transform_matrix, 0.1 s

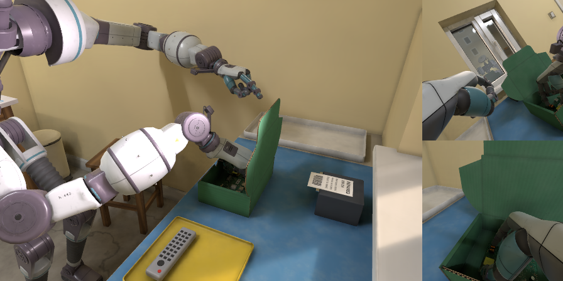R 761 244 26, -3 45 -89, 100 0 -3, 33, tips 24 20 153, 22 91 155, 9 56 79. L 694 455 189, 54 -18 -82, -78 27 -57, 0, tips 45 -96 117, 40 -136 150, 7 -50 80. Base. Camera 1018 -507 554, -39 80 -46, 90 44 1
right matrix: 0.012 1.000 -0.026 0.761 0.892 0.001 0.453 0.244 0.453 -0.028 -0.891 0.026; gripper: 0.033; thumb: 0.024 0.020 0.153; index: 0.022 0.091 0.155; middle: 0.009 0.056 0.079
left matrix: -0.324 -0.778 0.538 0.694 -0.946 0.271 -0.178 0.455 -0.007 -0.566 -0.824 0.189; gripper: 0.000; thumb: 0.045 -0.096 0.117; index: 0.040 -0.136 0.150; middle: 0.007 -0.050 0.080
base: 0.000 0.000 0.000

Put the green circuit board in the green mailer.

right matrix: 0.013 1.000 -0.026 0.761 0.892 0.000 0.452 0.244 0.452 -0.029 -0.891 0.026; gripper: 0.034; index: 0.022 0.092 0.155; middle: 0.009 0.055 0.080
